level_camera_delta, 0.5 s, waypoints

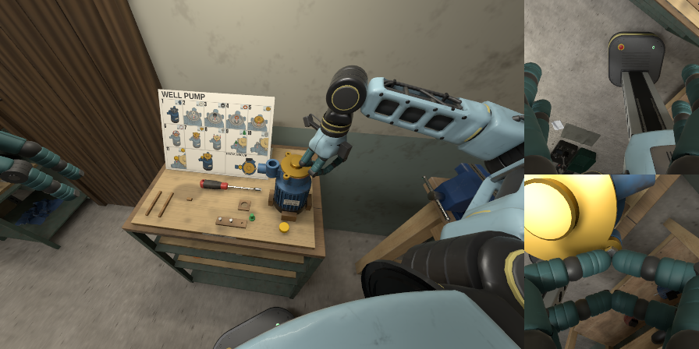R 155 379 345, 0 100 0, 86 0 52, 0, tips 19 -8 109, 19 8 109, -19 6 107, -19 -6 107. L -306 185 124, 0 100 0, 91 0 41, 112, tips 19 66 131, 19 -66 131, -19 -66 131, -19 66 131. Base. Head -24 49. Camera 1391, 0 75 66, 100 0 0

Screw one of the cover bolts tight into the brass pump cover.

R489500496500568500500t500507495i500491493m500493495r500507495 L500500500500500500500 B500500500
